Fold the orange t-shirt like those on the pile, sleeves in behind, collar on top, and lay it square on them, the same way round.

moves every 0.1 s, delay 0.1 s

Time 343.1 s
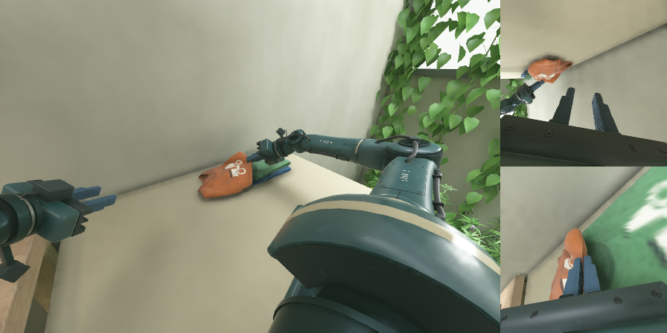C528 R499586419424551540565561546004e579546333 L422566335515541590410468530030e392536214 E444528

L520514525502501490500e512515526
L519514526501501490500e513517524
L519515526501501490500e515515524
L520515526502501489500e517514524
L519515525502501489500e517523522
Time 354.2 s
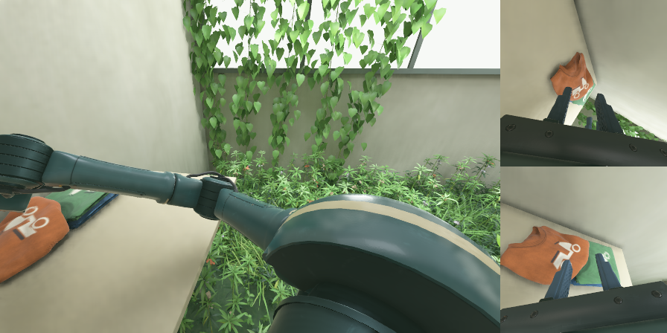C528 R378559332426550545500434575039e479568335 L360561273462553576469415543039e389538156 E444528

R484500480500495500500e487501488 L493500477500496500500 B500500477
R484500479500495500500 L493500477500495500500 B500500477
R484500478500496500500 L494500477500495500500e509499481 B500500478
R485500479500496500500 L494500477500496500500 B500500478
R486500479500495501500 L495500478500496500500 B500500478
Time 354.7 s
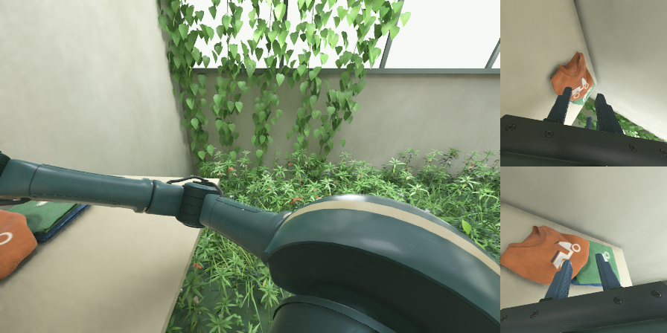C528 R370559320422550538494434574039e472568329 L357561260456553573466415541039e393539146 E444528

R487500480500495500500 L495501478500496499500 B500500479
R487500481500496500500 L495501479500496500500 B500500480
R488499480500496500500 L495500479500496500500 B500500480
R489500480500496500500 L497500480500496500500 B500500480
R489500481500496500500 L497500480500496500500 B500500481
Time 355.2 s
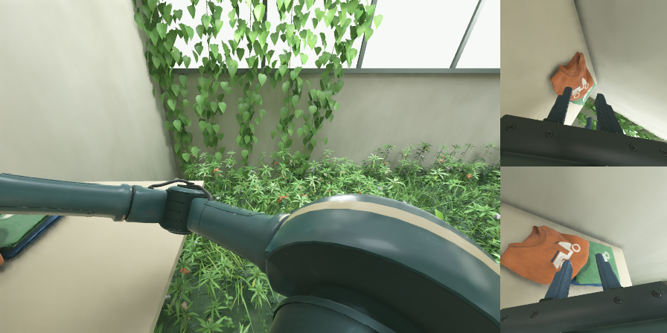C528 R362559309419550531487433574039e466565322 L354561248450553569462415537039e399541137 E444528

R489500481500496500500 L497500480500496500500 B500500481
R490500481500497500500 L498500481500496500500 B500500482
R491500482500497500500 L498500483500497500500 B500500483
R491500484500497500500 L498500483500497500500 B500500484
R492500483500496500500 L498500483500497500500 B500500484
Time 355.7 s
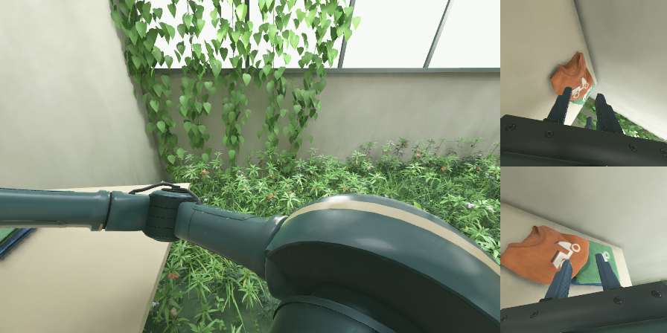C528 R357559300418550527483433573039e462564317 L353561238446553566460415535039e404543131 E444528

R493500484500497500500 L499500484499497500500 B500500484
R493499484500497501500 L499500485499497500500 B500500485
R493500486500497501500 L499500485500497500500 B500500486
R494500486500497500500 L499500486500497500500 B500500487
R494500487500498500500 L499501487500497500500 B500500488
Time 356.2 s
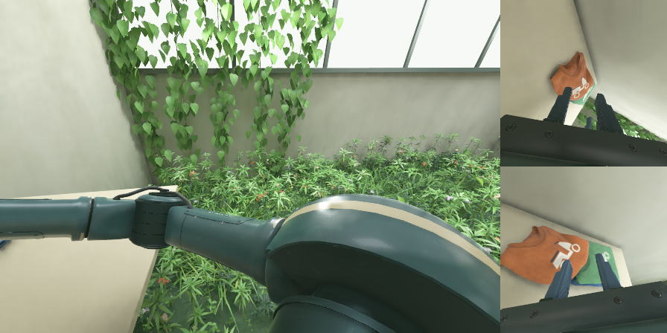C528 R352559291416550521479433571039e459562312 L352561229442553562458415533039e409545125 E444528

R494500487500498500500 L500500488500498500500 B500500488
R495500488500498500500 L500500488500498499500 B500500489
R496500490500498500500 L500500489500498500500 B500500490
R496500490500498500500 L500500490500498500500 B500500490
R497500490500498500500 L500500491500498500500 B500500491
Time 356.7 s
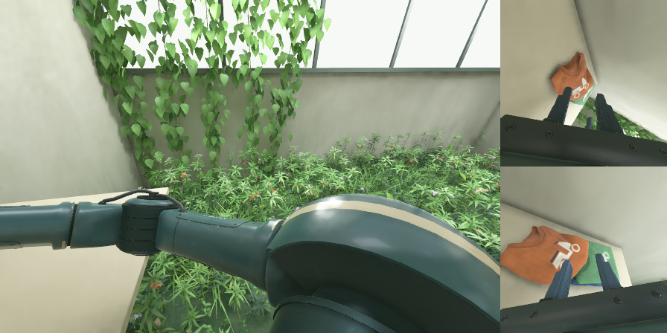C528 R350559285415550519476433571039e457561309 L352561223440553560457415531039e412546122 E444528

R497500491500498500500 L499500492 B500500492
R497500492500498500500 L500500492500499500500 B500500493
R497500493 L500500493500499500500 B500500494
R498500495500499500500 L500500495500499500500 B500500495
R499500495 L500501496500499500500 B500500495
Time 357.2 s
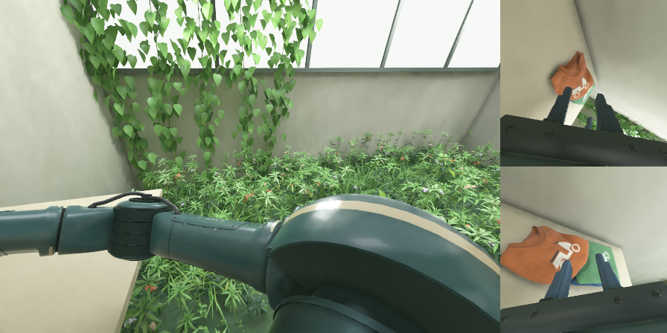C528 R348559281415550516474433570039e456561306 L352561219439553559456415530039e415547120 E444528

R499500496500499500500e499503496 L500501496500499500500 B500500496
R499499497 L500500497 B500500497
R499500498 L500500498
R499500499 L501500498 B500500499
R500500499
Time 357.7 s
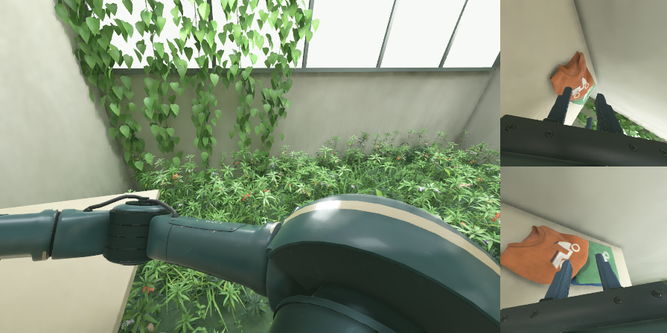C528 R348559279415550515473433570039e455561304 L352561218438553558456415530039e416548119 E444528

hold
R500500500
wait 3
E509500
E530500
E562501
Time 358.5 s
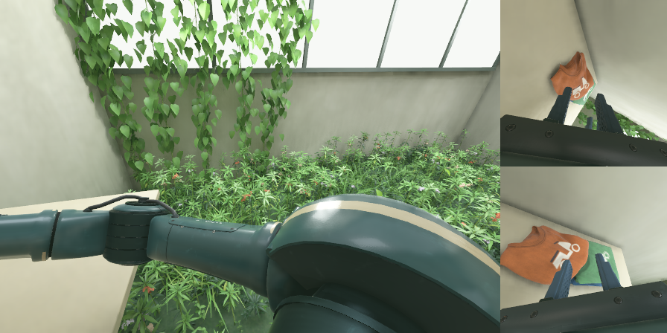C528 R348559280415550516474433570039e456561305 L352561218438553558456415530039e416548119 E444528

E595503
E623504
E641504
E648504
E643504
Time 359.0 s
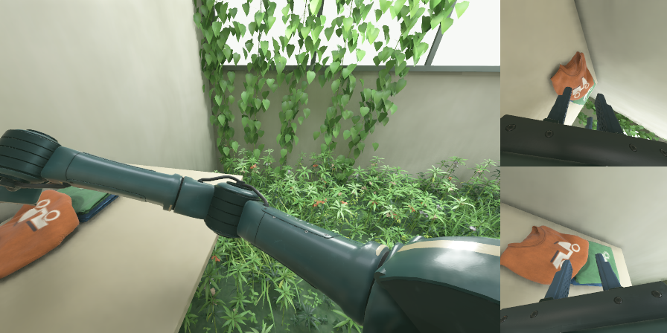C529 R392558346433550555510433574039e498561315 L366561290474553581476415547039e375547172 E473529

E626504
E598503
E563502
hold
hold
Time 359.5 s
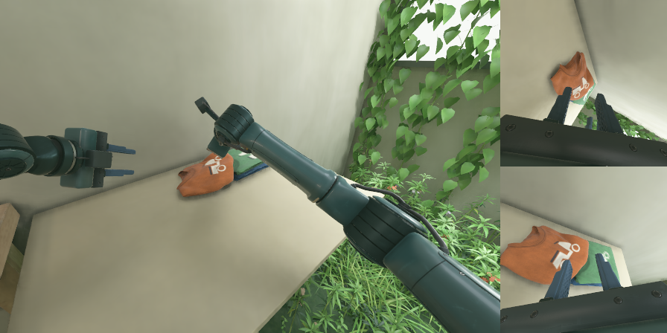C530 R484558386478550584552433553039e551560298 L429560356527553580509415553039e367547256 E509530

hold
hold
hold
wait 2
B500500507
B499500523
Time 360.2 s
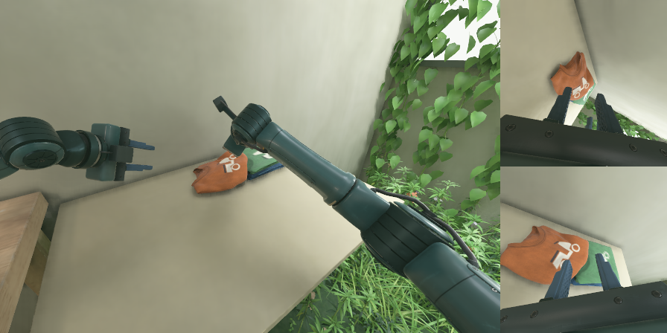C530 R491558386482550585555433551039e554560296 L435560359531553579511415552039e368547262 E512530

B499500539
B499500546
B499500540
B499500523
hold
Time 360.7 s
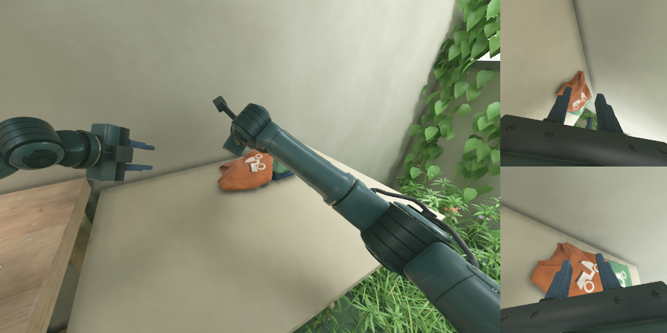C530 R491558386482550585555433551039e555560295 L435560359531553579511415552039e369547263 E512530

hold
hold
hold
R499502500 L501500502500501501500
R496510498499502504500e501502500 L505501510500503504500
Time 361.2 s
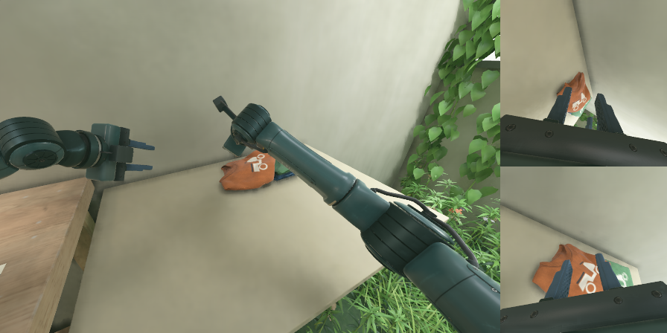C530 R491558386482550585555433551039e554560296 L436560359531553579512416552039e368547262 E512530

R493519497497504507503e501504499 L510502519501506508500
R492523497496505508500e501503499 L512502524501508510500
R491523496496505509500e499502500 L512502524501508510500
R492522496497505509500e500502500 L512503523501507510500
R492521496497505509500e499500501 L512504523501508510500
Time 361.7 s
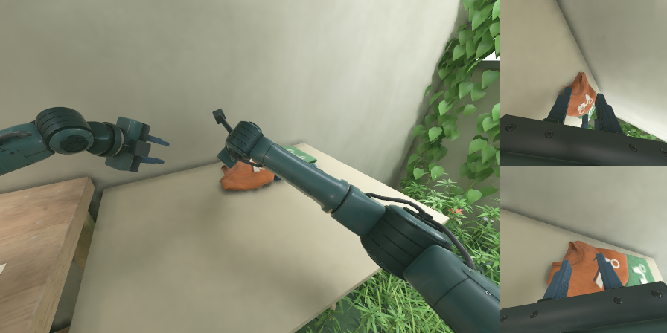C530 R487568385482552584567444549042e555562295 L441562369532557576530418549039e372544273 E512530

R493521497496505508500e498501500 L512505523501508510500
R492519497496505508500e497500500 L512506522502508510500
R493518497496505509500e498500500 L512506521502507510500
R494517497497505509503e500500500 L512507521501507510497
R494516497497505509500e500499500 L512507521501508510497
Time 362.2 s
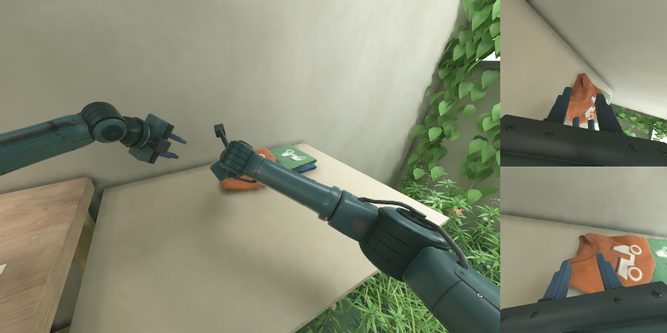C530 R483579383482554582580459544043e554562295 L448565382531561573552425541039e379541286 E512530

R495514498496505508500e499497500 L512507521501508510500
R495512498496505508500e497496501 L512507521501507510500
R496511498496505508500e498495501 L513507520501507510500
R497510499496505509500e499495501 L513508519501508510500
R497508499497505509500e499496501 L513508519502508510500
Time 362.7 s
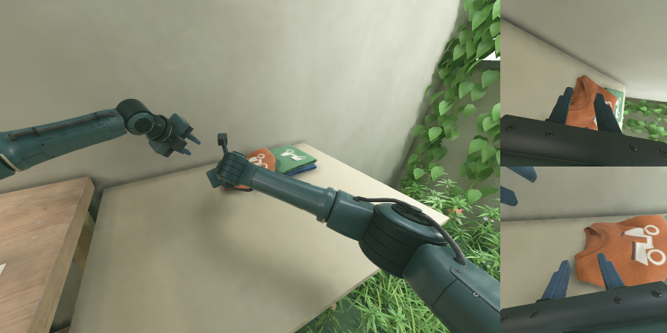C530 R481585382482556581589475538045e553560296 L454569393530566569571436530036e388539297 E512530

R498507499497505508500e499500500 L512508519502507510500
R498505500497505508500 L513509518501507510500
R499503500498503505500 L513510518501507510500
R499502500 L513512518501507509500
R500502500 L513512518501507509500
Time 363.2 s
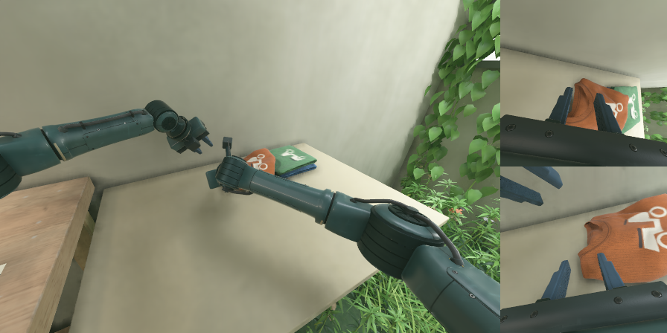C530 R480588382481557580594488531045e552561296 L462574403527570566585450518036e399538307 E512530

R500502500500500500500 L513513518501507509500
R500502501 L513514517501507510500
L513515517501507510500
R500501500 L513516517501507509500
R500501500 L513516516501507509500
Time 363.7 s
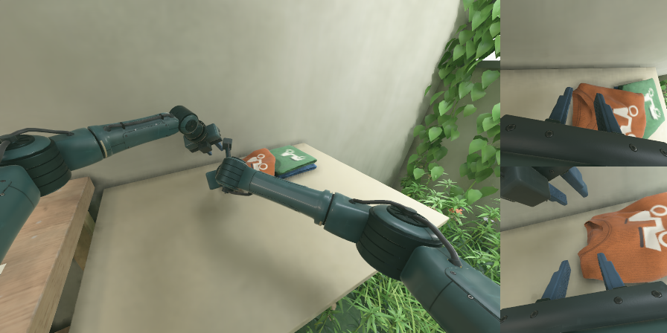C530 R480589382481557580594488531045e552561295 L469581412523573564594466505036e412540315 E512530

L513516516502507509500
R500501500 L513518516502507510500
L513518516501507510500
L513517514501507509500
L508510508501504505500
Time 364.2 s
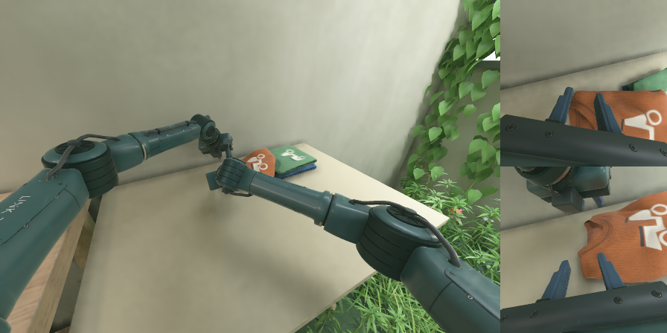C530 R480590382481557580594488531045e552561295 L476591421519576563598483491036e428545320 E512530

L502504503
hold
L500500500500500500500
R500500501
hold
R499500500
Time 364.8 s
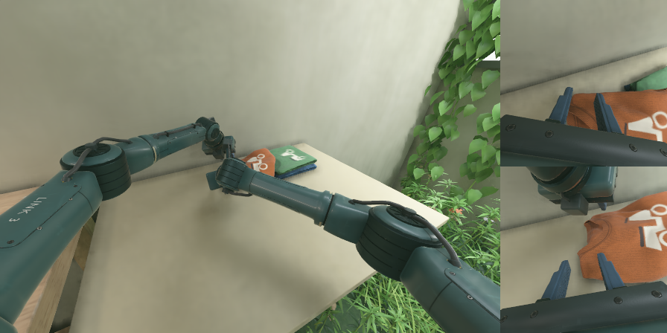C530 R480590382481557580594488531045e552561295 L477593422518576563598486489036e433547321 E512530

R500501500
R501506502 L500505501
R502511504 L499511502500500500503
R502512504 L499513502
R502511504 L499511501
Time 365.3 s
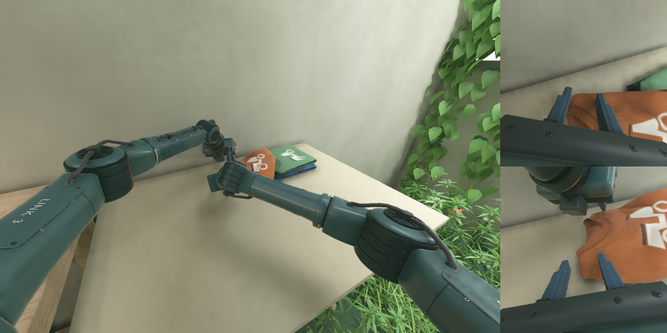C530 R480593384481557580594488531045e551563295 L477596423518576562598486489039e434548321 E512530

R502510502 L499510500
R501510502 L499509500
R501508501 L500508501
R500507500 L500506501
R500506500 L500505500
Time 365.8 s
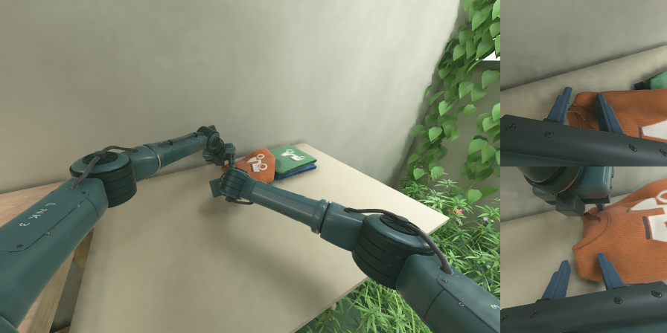C530 R481598385481557580594488531045e551565295 L477600423518576563598486488039e435551321 E512530

R499505500e499496501 L499504500
R499503500e499496501 L500503500
R500501500
hold
hold
hold
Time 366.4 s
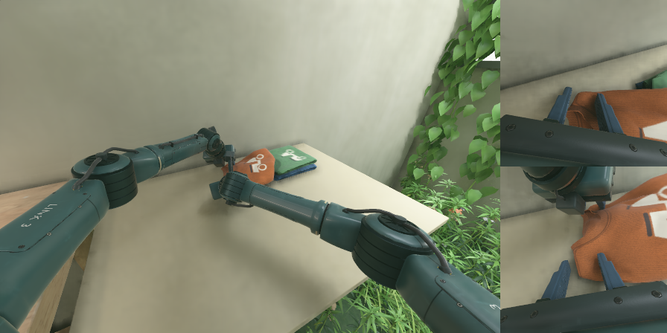C530 R481599385481557580594488531045e551565295 L477601423518576563598486488039e435551321 E512530

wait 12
R500502500
R501503501499500500493 L500503500499500500494
R503502501 L502503500
R505502502500500500488 L505503499500500500491
R505502502 L506503499
R504502502500500500490 L505503499500500499490
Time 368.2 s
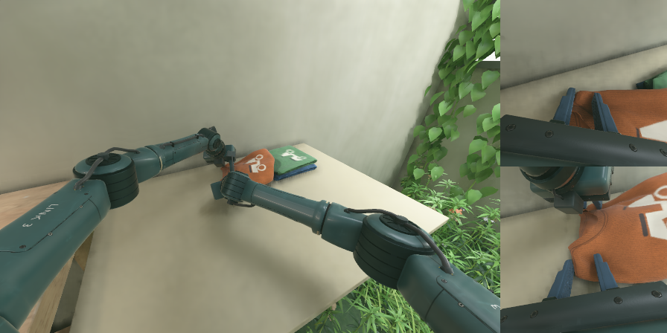C530 R482600385481557580594488531031e552565295 L477601423517576563598487489027e435551321 E512530

R504502502499500500490 L505503500499500499490
R503502501499500500490 L503503500499500500493
R503503501 L503503500
R502503501499500500495 L503503500500500500496
R503503501 L504503500
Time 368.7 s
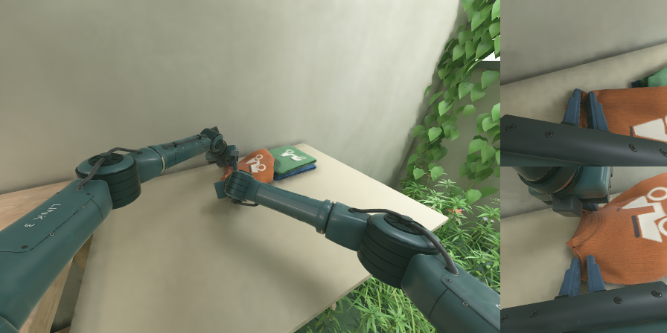C530 R484599386481557580594487531008e553565295 L480601423518576563598486489008e437551322 E512530

R503503501 L503504500
R503504501500500500495 L502504500
R503504501 L502504500499501501495
R501504501499500500500 Le503496499
R501504501 L500504500
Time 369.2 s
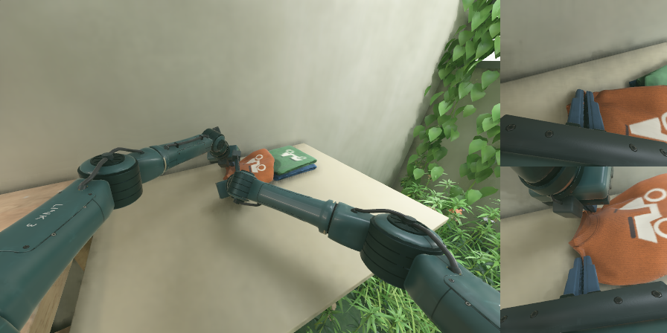C530 R485599386481556581594487531003e554565295 L481601423518575563598486488003e438551322 E512530

hold
hold
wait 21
R501500501 L500500500
R501496501 L500496500
R500492501 L500492501
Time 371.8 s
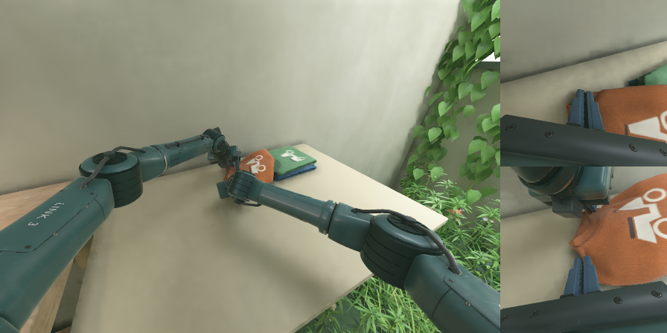C530 R486600386481557580594488531003e554565295 L481602423518576563598486488003e438551322 E512530

R500489500 L500488500500499499500
R500486500502499497500 L500486500499496496500
R502484500505499494500 L499484500497493492500
R503482500506498493500 L499481500497492490500
R504481500506498493500 L499480499497491490500
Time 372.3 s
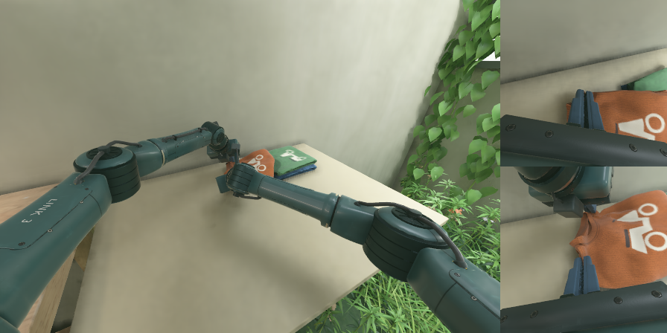C530 R486593386483555582593483532003e555561295 L481595423519576562598480494003e437548321 E512530

R505480499505498492500 L499478498497491490500
R506478499505499492500 L499477498496492490500
R506477499506499493500 L498475499497492490500
R507476499506498493500 L498476499497491491500
R507476499505498492500 L498474498497491490500
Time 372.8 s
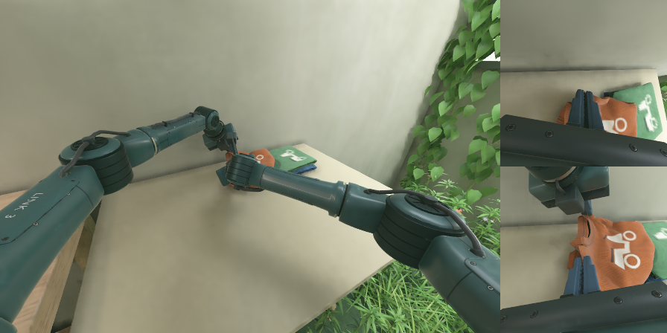C530 R489582386487549586589467532003e558555296 L480583422524576561592463511003e434543321 E512530

R507476499505499492500 L498474498496491490500
R505476499506498493500 L498475498496492490500
R505476500506498493500 L499475499497492490500
R505476500505498492500 L499475499500494491500
R504476500504498492500 L500474499502496491500e489489495
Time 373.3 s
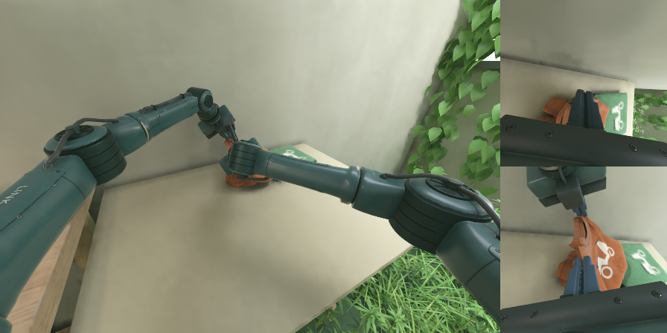C530 R492569385490541591582452531003e561548296 L479569421528575560581448528003e433538320 E512530

R504475500503497492500 L499475499503497491500
R504475500503497492500e504481498 L500474499504498492500
R504474500504497492500 L500473499504498492500
R503474499504497492500 L500474498503498491500
R504474500504498493500 L500473498503498491500
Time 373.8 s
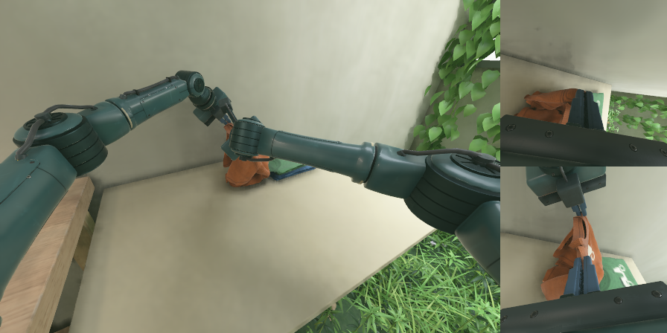C530 R494554385492537593572438531003e563538296 L479555420535567566570434529003e427533318 E512530

R504474500503498493500 L500473499504498491500
R504473500503497492500 L500473499504497491500
R503474500503497493500 L500475498503497492500
R501484500503499496500 L500484499502498495500
R500495500501500498500 L500494500
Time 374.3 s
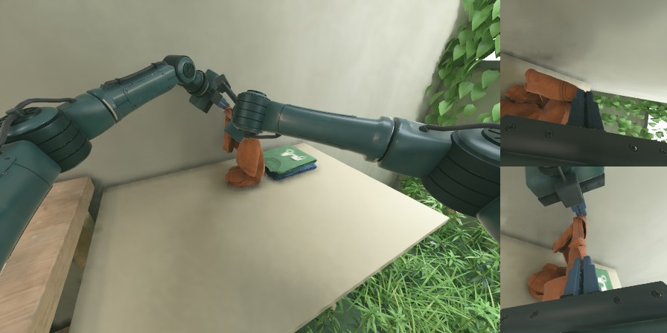C530 R496540385492532594561427530003e565530294 L479540419542556571557423528003e422530317 E512530

hold
hold
hold
R500500500
hold
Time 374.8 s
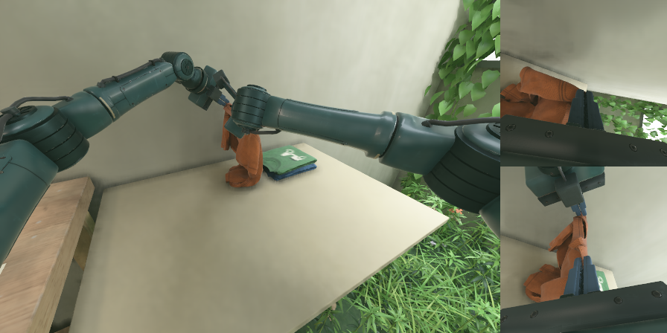C530 R496539385492532595560426530003e564529294 L479539419542555572555421527003e422530316 E512530

hold
hold
hold
hold
hold
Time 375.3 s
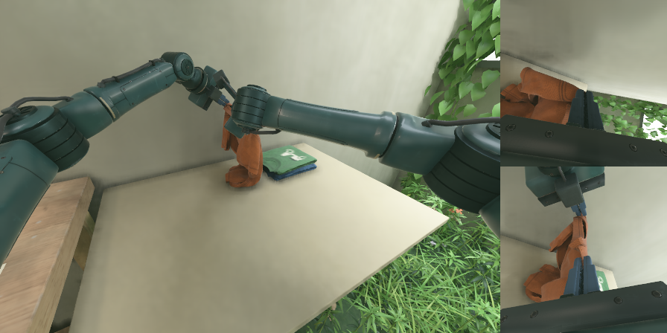C530 R496539385492532594560426530003e564529294 L479539419542555572555421528003e422530316 E512530

hold
hold
hold
hold
hold
hold
